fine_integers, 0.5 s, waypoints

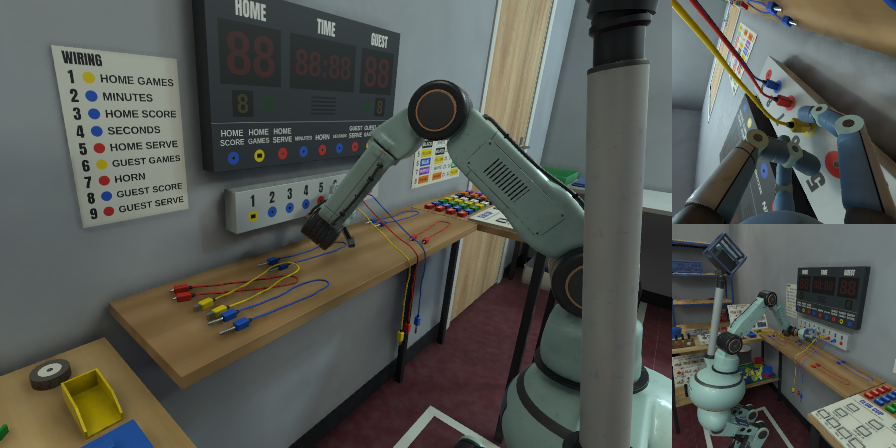R 572 -85 985, 48 -88 0, 88 48 1, 38, tips 0 28 102, 23 13 146, -23 13 147. Base. Camera -92 719 1262, 62 -72 -32, -74 -67 5
57230,-8466,98452,8379,13969,-8327,3826,0,2814,10214,2342,1292,14625,-2302,1314,14666,0,0,0

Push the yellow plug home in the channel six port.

57334,-8449,98425,8318,13960,-8348,2716,0,2803,10220,1548,948,14743,-1501,855,14784,-41,-17,-3
